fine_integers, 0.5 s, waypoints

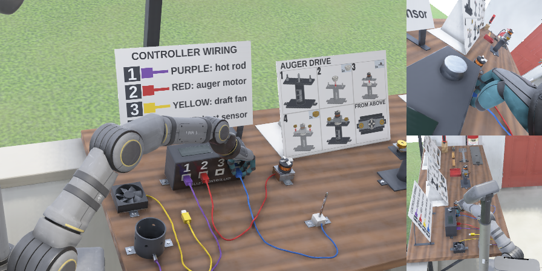R 545 405 53, -1 21 -98, 100 8 1, 11, tips 9 28 104, 18 52 105, 2 53 106. Base. Camera 166 -710 976, 19 80 -57, 98 -15 11
54460,40451,5275,-20178,-21962,-2224,1142,921,2837,10377,1771,5168,10483,193,5312,10584,0,0,0

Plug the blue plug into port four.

54109,41332,5145,-19552,-22397,-2138,22,1721,6438,8377,1702,2923,9391,448,3686,9855,-2,45,5
